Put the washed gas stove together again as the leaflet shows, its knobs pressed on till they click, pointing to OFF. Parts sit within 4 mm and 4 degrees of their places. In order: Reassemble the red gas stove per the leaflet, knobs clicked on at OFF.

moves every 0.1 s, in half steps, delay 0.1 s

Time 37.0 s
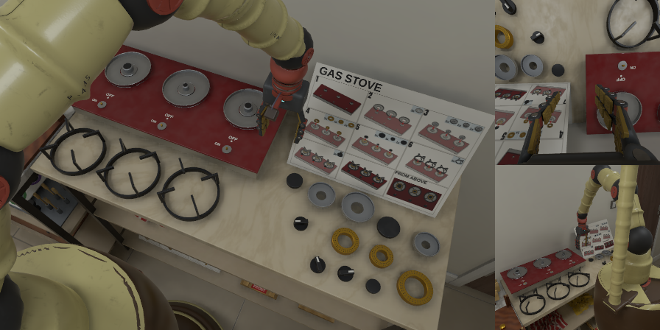C560 R526695380499600500407499538077e478550324

R588516436
R588520436
R588520436
R588520436
R586520436
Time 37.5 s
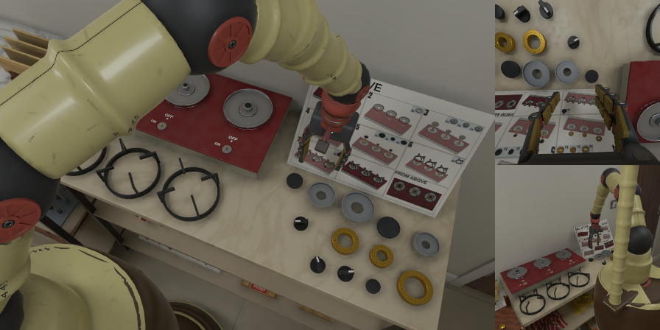C560 R551701363499600500407499538077e493557316

R586520436
R587520437
R587520437
R586520436
R587520435
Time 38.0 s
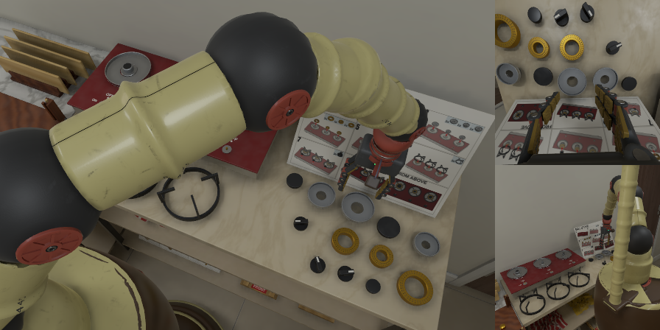C560 R575707347499600500407499538077e507569307

R586520436
R586520436
R587518437
R585520438
R583520439
